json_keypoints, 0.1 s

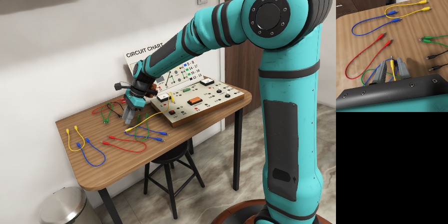R 549 435 825, -7 56 -83, 94 32 13, 30. Base. Camera -236 316 1298, 85 -7 -52, -17 -97 -15
{"arm": {"points": [557.7, 368.3, 924.4, 525.7, 427.5, 821.9, 572.8, 443.3, 828.6]}, "base": [0.0, 0.0, 0.000]}

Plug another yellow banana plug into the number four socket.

{"arm": {"points": [569.0, 367.5, 911.5, 527.4, 426.6, 812.4, 575.6, 439.9, 812.8]}}
